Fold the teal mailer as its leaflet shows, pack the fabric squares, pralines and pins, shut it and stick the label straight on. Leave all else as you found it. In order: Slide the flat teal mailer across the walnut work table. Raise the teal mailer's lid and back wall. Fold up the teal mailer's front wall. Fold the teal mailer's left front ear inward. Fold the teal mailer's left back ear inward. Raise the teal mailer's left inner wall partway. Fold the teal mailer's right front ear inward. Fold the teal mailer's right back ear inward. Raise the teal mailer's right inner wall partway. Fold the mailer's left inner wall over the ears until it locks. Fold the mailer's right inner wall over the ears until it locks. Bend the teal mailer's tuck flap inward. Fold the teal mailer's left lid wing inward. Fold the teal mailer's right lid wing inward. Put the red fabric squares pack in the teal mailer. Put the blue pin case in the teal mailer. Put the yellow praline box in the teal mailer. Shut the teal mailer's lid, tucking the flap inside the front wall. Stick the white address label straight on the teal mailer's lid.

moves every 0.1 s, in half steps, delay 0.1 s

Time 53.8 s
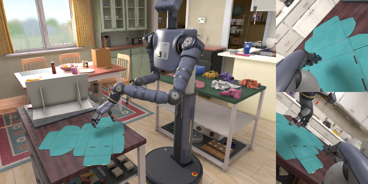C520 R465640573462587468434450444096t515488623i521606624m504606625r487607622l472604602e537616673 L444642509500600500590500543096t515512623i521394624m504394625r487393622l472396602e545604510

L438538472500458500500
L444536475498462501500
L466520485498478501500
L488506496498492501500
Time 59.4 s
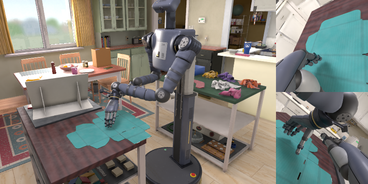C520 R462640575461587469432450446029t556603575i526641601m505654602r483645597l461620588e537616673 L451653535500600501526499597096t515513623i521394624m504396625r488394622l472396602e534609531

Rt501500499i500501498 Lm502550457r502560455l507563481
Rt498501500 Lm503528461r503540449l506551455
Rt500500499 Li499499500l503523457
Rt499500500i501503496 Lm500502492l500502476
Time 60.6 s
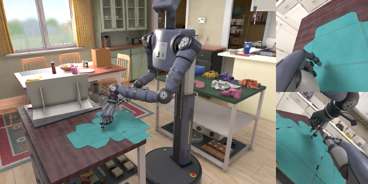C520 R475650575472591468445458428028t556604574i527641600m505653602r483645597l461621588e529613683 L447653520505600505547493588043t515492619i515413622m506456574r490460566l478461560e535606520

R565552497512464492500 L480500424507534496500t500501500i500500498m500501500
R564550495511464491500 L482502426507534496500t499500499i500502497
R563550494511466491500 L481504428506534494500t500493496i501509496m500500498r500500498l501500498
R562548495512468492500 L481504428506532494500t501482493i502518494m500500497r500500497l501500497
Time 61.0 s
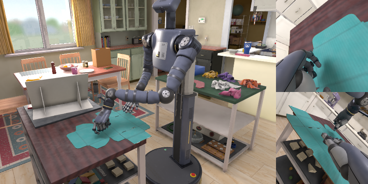C520 R490661574486595471464468412028t556604574i527641600m505653602r483645597l461621588e518611688 L443653503512599509568486572034t516487613i516419615m506457574r490460566l478461560e535601509

R541532497508478494500 L481506428508532494500t500500498i500499497m500499500r500500501l501500500
R516512499 L481508428508534494500t500500501i500500498m499500500r499500500l500499500
R503506501 L481508428506534494500t500507499i499492498m500500502r500500502l500500502
R500512500 L482508430506532494500t500505499i500496498
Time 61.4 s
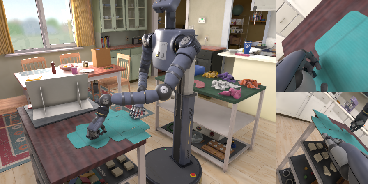C520 R499668573493597475478474406028t556604574i527641600m505653602r483645597l461621588e510611686 L439655487519598510583478551023t516479608i516426609m506456573r490460565l479461559e530593503

R500516500 L487504451505524497500
R500516500
R500516500
R500516500 L503500498
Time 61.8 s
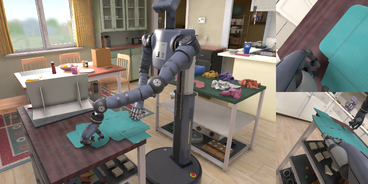C520 R499672573494597475478474406029t556604574i527641600m505654602r483645597l461621588e511611686 L437656477524597511590474536029t516484607i516422608m506457574r490460566l479461560e521584503

R500512500
R500506500
Rm500499501 L505502504
L515500512
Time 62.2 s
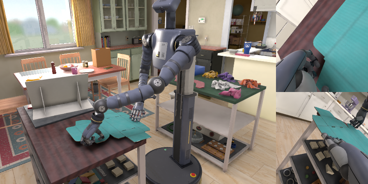C520 R499674573494597475478474406029t556604574i527641600m504654601r483645597l461621588e511612685 L437656477524597510590474536030t516484607i516422607m506457574r490460566l479461560e521584503

Rr499501499 L522500514
Rm500498502r499500500 L523500516
L523500516
Rr500500499 L520500515e529512486
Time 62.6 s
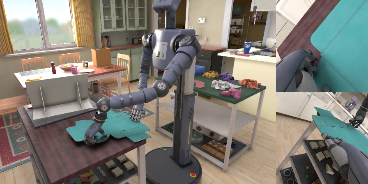C520 R499674573494597475478474406029t556604574i527641600m504654601r482646596l461621588e511612685 L441656480524597510590474536030t516484607i516422607m506457574r490460566l479461560e528589501

Rm499499502r500500499 L514500510
Rm499499502r500499500 L506502506
Rm499499501
hold
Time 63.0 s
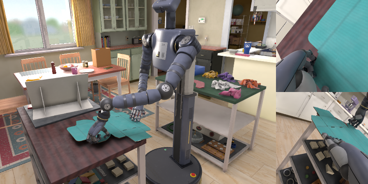C520 R499674573494597475478474406029t556604574i527641600m504654602r482645597l461621588e511612685 L444656482524597510590474536030t516484607i516422608m506456574r490460566l479461560e532591499

hold
R495480496502500499500 Li499500500
R489452488
R478448471503504498500
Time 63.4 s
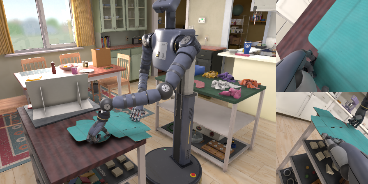C520 R499672573494597475478474406028t556604574i527641600m504653603r482644597l461621588e510611685 L444656482524597510590474536030t516484607i516422608m506457574r490460566l479461560e532591499

R466466453508508497500m500501499
R461478442509512496500 Li500499500
R459484439508512497500
R459486439509512499500e477520426
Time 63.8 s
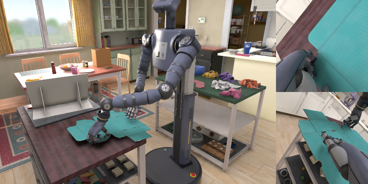C520 R492664564495598480472479406028t556604574i527641600m504653602r482644597l461621588e506615676 L444656482524597510590474536030t516484607i516422608m506457574r490460566l479461560e532591499

R458488441511512498500 L500498500i500501500
R463500448508510497500 Li500501500
R470516455506508498500
R481524472504506499500
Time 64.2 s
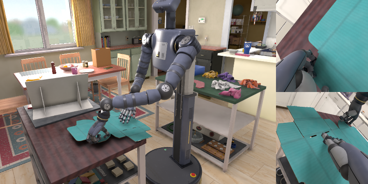C520 R483663552495599487464486408028t556604574i527641600m504653602r482644597l461621588e501618660 L444656482524597510590474536030t516484607i516422608m506457574r490460566l479461560e532591499

R493522490
R498522501
R499524503m500499501
R499526503i500502497
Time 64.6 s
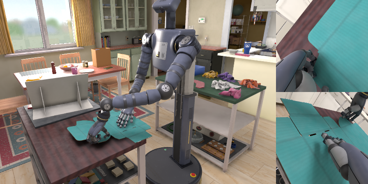C520 R481667548495599489461488409029t556604574i527642599m504655600r482644597l461621588e501619655 L444656482524597510590474536030t516484607i516422608m506457574r490460566l479461560e532591499

R501528502i500501498m500498503r501499501
R502526503i500500498r501499502
Ri500497503m501496505r501499502
Ri500499500m501494507r501499502 Li500501499
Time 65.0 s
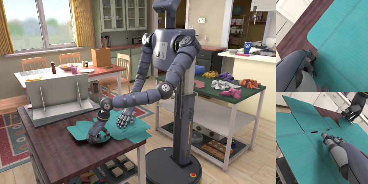C520 R481670547493599485462484409032t556604574i527645595m504657597r482646595l461621588e503619656 L444655482524597510590474536030t516484607i516421608m506456574r490460566l479461560e532591499

R501518504i500496503m501493508r501498503
Ri500498500r501497503
Ri500496502m501493508 L507484503497504509500
Ri500497500m501492509r501497503 L516458506491508523500
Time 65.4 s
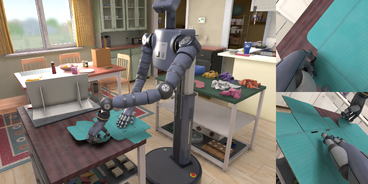C520 R481670547493599484462483409032t556604574i527645595m504657598r482647596l461621588e503619656 L444655482524597510590474536030t516484607i516421608m506456574r490460566l479461560e532591499

Ri500499499r500497504 L527438511489510527500i501502500
Ri500499500 L533430517492512524500i501503499
Ri500499501m500491510 L536430522495512518500
Ri500499502r500495506 L538434528498512511500
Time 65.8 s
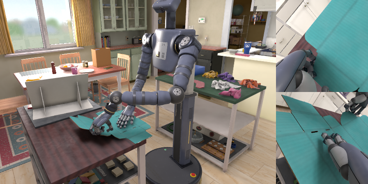C520 R481670547493599485462483409032t556604574i527644593m505657597r483647595l461621587e503619656 L448644484507600502595493531031t516484607i516420608m506457574r490460566l479461560e548595493

Rm500491511 L543442532499512506500i500504499m499500501
Ri500499503m500490511r500495506l499502497 L547448534499512503500i500504499
Rm500490512 L551452536502512499500
Ri500498503m500488513 L554460538502514496500m500499501
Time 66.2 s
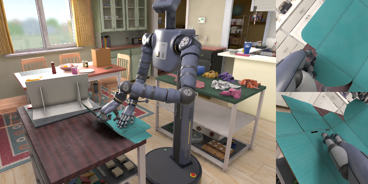C520 R481670547493599484462483409032t556604574i527644594m505657598r483646596l460621587e503619656 L458630491501600499597500523030t516484607i516421608m506457574r490460566l479461560e560594487

Ri500498503m500488514 L557468539501514494500
Rm500487514 L560474539503514493500
Ri500496505 L561480541503514493500
Ri500498503m500488512 L562488543502514492500m500500499
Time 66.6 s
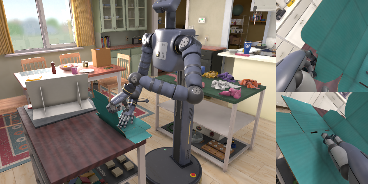C520 R481669547493598484462482409031t556604574i527644596m505656599r483646597l460621588e503619656 L471622500504600500599496513030t516484607i516423607m506456575r490460566l479461560e569592484

R500520507i500497503r499496504 L563498544502514492500
Ri500498503m500487513 L563506544500514493500
Ri500499502m500486514 L562516543500514493500i500501500
Ri500498503m499485514r500496504 L561524541502514492500
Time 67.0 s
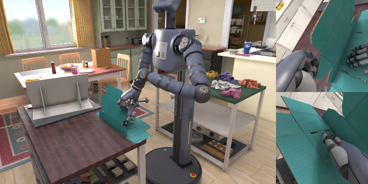C520 R481669547493598484462482409030t556604574i527643597m505655600r482645598l460621588e503619656 L485621510509600500600491502030t516484607i516423607m506456574r490460566l479461560e578590482

Ri500498502 L558532540502514492500
Ri500499501m500485515 L554538538500514493500e536492500
Rr500497503 L551546536500512493500i500501500
Ri500499501m500485514 L548552533500510493500i499500500
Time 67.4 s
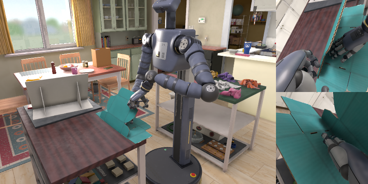C520 R481669547493598484462482409030t556604574i527643597m504654601r482644598l460621587e503619656 L499627519514599499599486491030t516484607i516423607m506456574r490460566l479461560e587588482

Rm500484515 L533540524499508496500i500499500
hold
L500504500
hold
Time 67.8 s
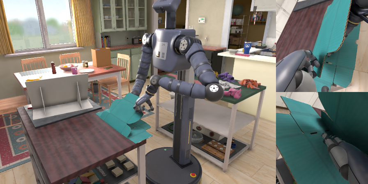C520 R481669547492598484462482409030t556604574i527643597m504654601r482644598l460621587e503619656 L506635524517599497598483486030t516484607i516422607m506456574r490460566l479461560e592589483

hold
Rm500484515 Li500500501
Rr500498503
Rm499483516
hold
Rr500498502
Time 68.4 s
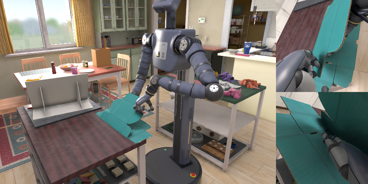C520 R481669547492598484462482409030t556604574i527643597m504654601r482644598l460621587e503619656 L506635524517599497598483486030t516484607i516422607m506456574r490460566l479461560e592589483

Ri499500500r500499501 L481482486501496502500
L456456470501490504500
Rm500482516 L438446457502486506500
Ri500500501 L429450451502484506500
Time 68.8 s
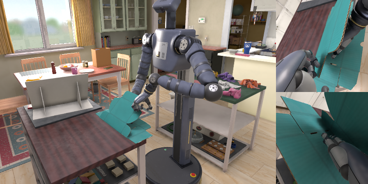C520 R481669547492598484462482409030t556604574i526643597m504654601r482645598l460621587e503619656 L502630521515599498598485490030t516484607i516422608m506456574r490460566l479461560e589588482

Rm500482517 L425462449500484507500
L424474447500484507500
Ri500498502m500482517l500502497 L423488446500484507500
Ri500497503 L420498445498484508500
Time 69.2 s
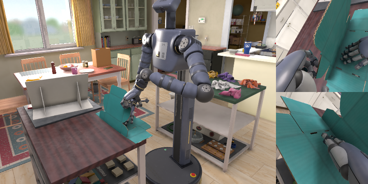C520 R481669547492598484462482409030t556604574i526644597m504654601r482645598l460622587e503619656 L486621511510599501599490502030t516484607i516422608m506456574r490460566l479461560e578589481

Ri501497502r500499501 L420510445499484510500
Ri501500500 L421522447499484510500
Ri501500499 L424534447498484508500
Ri501501499m499481516r500499500 L428542450497484507500
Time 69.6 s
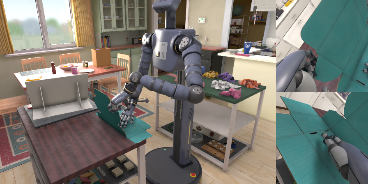C520 R481669547492598483462482409030t556604574i527643597m505654601r482644598l460621587e503619656 L469623499504600502599496514030t516484607i516422608m506456574r490460566l479461560e567592484

L451536466498488504500
L479518487m501501501
Ri499500500m499481517
Rm499481517r500501500
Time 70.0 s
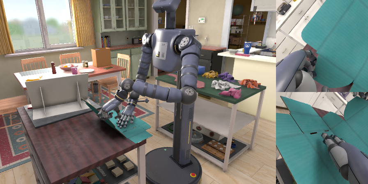C520 R480669547492598483462482409030t556604574i528644596m505654601r482644597l460621587e503619656 L458629491501600501598499522030t516484607i516422608m506456574r490460566l479461560e560594487

hold
Rr500499501
Rm499480518r500499501 L497504499m500500499
L496506498
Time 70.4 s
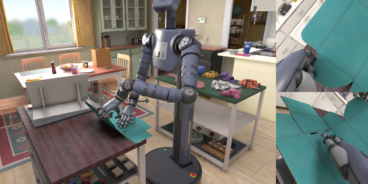C520 R481669547492598484462482409030t556604574i527644596m504654601r482645597l460621587e503619656 L458629492501600500598499522030t516484607i516422608m507457575r490460566l479461560e560594487

hold
Lm499500500
Rm500479519
hold
L504504492
L524504472
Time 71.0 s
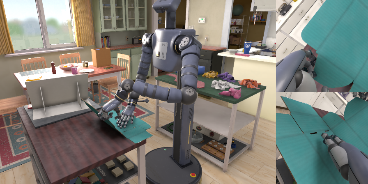C520 R481669547492598484462482409030t556604574i527644596m504654601r482645597l460621587e503619656 L458629491500600500598500522030t516484607i516422608m506457574r490460566l479461560e560594487

L543502449
L552500441
R501514504m499478519 L550500442
R497490499 L549502443
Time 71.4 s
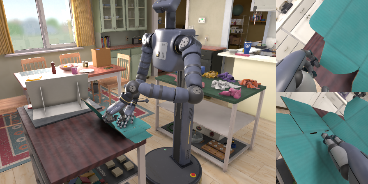C520 R481669547492598483462482409030t556604574i527644596m504654601r482645597l460621587e503619656 L467629483501600500598499522030t516484607i516422608m506457574r490460566l479461560e569591483

R489470495513496494500 L541502451
R481472496511480495500m500481514 L523500473
R471478500509464496500m500492506 L507500493
R468478502508456497500m500495502
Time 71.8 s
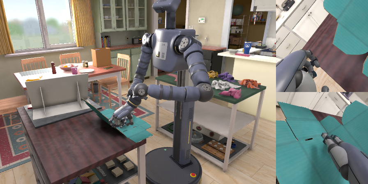C520 R479663546494599487468486406022t556604574i527644596m504637617r482644598l460621587e497618655 L475630473501600501598499522030t516484607i516422608m506457574r490460566l479461560e578587480

R465476502508452497500m500504497
R467474501506452498500m500515488
R467474501504454499500m500519485
R467474501504454499500m501514487
